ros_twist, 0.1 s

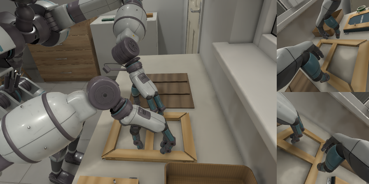R 788 -291 67, 0 -1 -100, 99 16 0, 54, tips 21 21 153, 30 95 155, 6 96 155. L 728 -127 66, 0 0 -100, -86 51 1, 73, tips 21 -11 154, 29 -104 155, 6 -105 155. Camera 902 -680 548, -28 78 -55, 96 28 -9

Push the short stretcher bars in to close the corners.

right_twist: {linear: {x: 0.174, y: 0.205, z: 0.003}, angular: {x: 0.00, y: 0.00, z: 0.00}}
right_gripper: {position: 0.054}
right_thumb: {thumb_x: 0.000, thumb_y: 0.000, thumb_z: 0.000}
right_index: {index_x: 0.000, index_y: 0.000, index_z: 0.000}
right_middle: {middle_x: 0.000, middle_y: 0.000, middle_z: 0.000}
left_twist: {linear: {x: -0.164, y: -0.154, z: 0.000}, angular: {x: -0.05, y: 0.01, z: 1.25}}
left_gripper: {position: 0.073}
left_thumb: {thumb_x: 0.000, thumb_y: 0.000, thumb_z: 0.000}
left_index: {index_x: 0.000, index_y: 0.000, index_z: 0.000}
left_middle: {middle_x: 0.000, middle_y: 0.000, middle_z: 0.000}
